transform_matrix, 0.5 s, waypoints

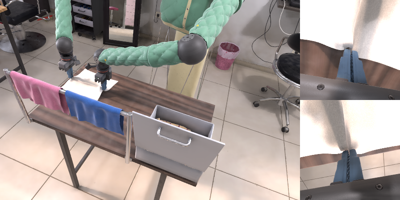R 730 -367 798, 0 0 -100, 96 28 0, 2. L 668 -145 798, 0 0 -100, -96 -28 0, 2. Camera 1330 587 1653, -62 -38 -69, -60 80 10
right matrix: -0.277 0.961 0.002 0.730 0.961 0.277 0.002 -0.367 0.002 0.002 -1.000 0.798; gripper: 0.002
left matrix: 0.283 -0.959 0.000 0.668 -0.959 -0.283 0.002 -0.145 -0.002 -0.001 -1.000 0.798; gripper: 0.002

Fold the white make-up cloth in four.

right matrix: -0.277 0.961 0.001 0.730 0.961 0.277 0.002 -0.366 0.002 0.001 -1.000 0.853; gripper: 0.004
left matrix: 0.283 -0.959 -0.001 0.668 -0.959 -0.283 0.002 -0.143 -0.002 0.000 -1.000 0.854; gripper: 0.004
